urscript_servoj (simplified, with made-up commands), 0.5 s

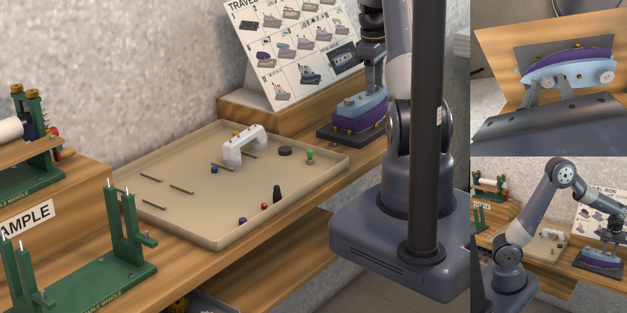R joints 42 40 77 0 63 124, 429 -335 105, 0 0 -100, -25 97 0, 37. Torso joints 512. Base. Camera -758 1189 850, 68 -59 -44, -68 -73 -8
servoj([0.7349, 0.6936, 1.3404, -0.0060, 1.1068, 2.1611])
rq_move(169)
set_torso([0.512])
set_base([0.000, 0.000, 0.0000])

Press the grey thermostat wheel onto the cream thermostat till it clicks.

servoj([0.7109, 0.6066, 1.3545, -0.0060, 1.1782, 2.0928])
rq_move(141)
